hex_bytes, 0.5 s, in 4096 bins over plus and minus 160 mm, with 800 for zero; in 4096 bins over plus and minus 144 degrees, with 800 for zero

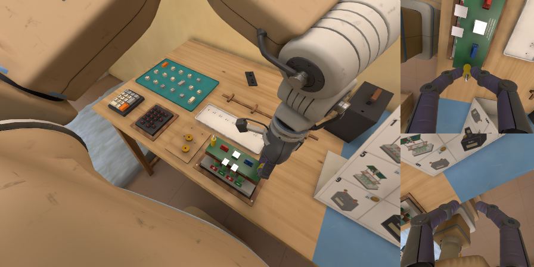R 378 302 4, 0 100 0, 42 0 -91, 25, tips 0 -21 146, 0 21 147. L 151 392 173, 0 100 -2, 34 2 94, 8, tips 0 12 146, 0 -13 147. Base. Head 35 56. Camera 524, 0 83 56, 100 0 0

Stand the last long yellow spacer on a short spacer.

800800800800800800CD68008008008008008007FE800839800800800FFF80080E8068007E7807800800800800800
